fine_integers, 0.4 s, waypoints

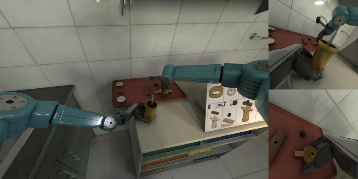R 646 -304 19, 0 -1 -100, 79 -61 0, 81, tips 15 -2 125, 24 94 126, 6 93 125. L 480 -147 13, -23 -88 -42, -97 26 -1, 37, tips 14 -10 124, 14 -77 125, 6 -45 62. Base. Head -10 40. Camera 183 -15 455, 75 -13 -64, -17 -98 0
64588,-30378,1861,28149,13866,-82,8062,1533,-185,12462,2374,9423,12574,615,9331,12524,47960,-14671,1316,12804,-16746,8269,3665,1393,-960,12425,1420,-7723,12531,636,-4526,6224,0,0,0,-1749,6987

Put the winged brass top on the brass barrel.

64576,-30402,1759,28132,13853,-42,6876,1519,563,12456,2384,9107,12580,654,8774,12520,47971,-14660,1227,12809,-16748,8242,2166,1562,-4258,11753,1861,-4521,11633,639,-4528,6215,2,0,0,-1743,6988
